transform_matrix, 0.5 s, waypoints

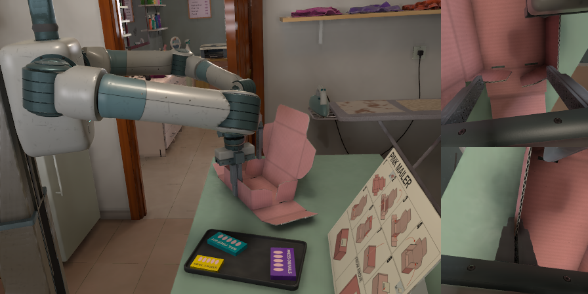R 567 -8 18, 1 0 -100, 99 10 1, 2. L 634 112 90, -3 -1 -100, -99 -17 3, 115. Base. Camera 228 -1166 610, 23 92 -33, 96 -26 -6
right matrix: -0.105 0.994 0.012 0.567 0.995 0.105 0.004 -0.008 0.003 0.013 -1.000 0.018; gripper: 0.002
left matrix: 0.166 -0.986 -0.032 0.634 -0.986 -0.166 -0.008 0.112 0.003 0.033 -0.999 0.090; gripper: 0.115
base: 0.000 0.000 0.000

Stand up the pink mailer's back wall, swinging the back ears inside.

right matrix: -0.096 0.995 0.004 0.567 0.995 0.096 0.001 -0.013 0.000 0.004 -1.000 0.006; gripper: 0.000
left matrix: 0.166 -0.985 -0.050 0.626 -0.986 -0.166 -0.007 0.111 -0.002 0.050 -0.999 0.084; gripper: 0.114
